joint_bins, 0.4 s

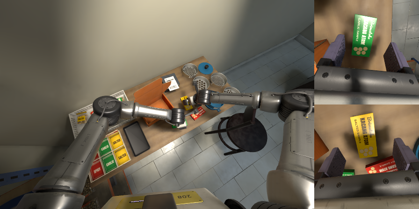R joints 77 48 -119 101 49 -42 -120, 505 -266 93, 33 9 -94, 27 -96 0, 94. L joints 65 -2 -109 89 -122 54 18, 360 -176 93, 4 -34 -94, -99 -11 0, 77. Torso joints 473. Base. Head -5 69. Camera 216 -5 796, 36 -3 -93, -8 -100 0

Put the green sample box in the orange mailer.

128 128 128 128 128 128 128 255 112 125 121 102 122 112 117 209 128 128 128 128 128 128
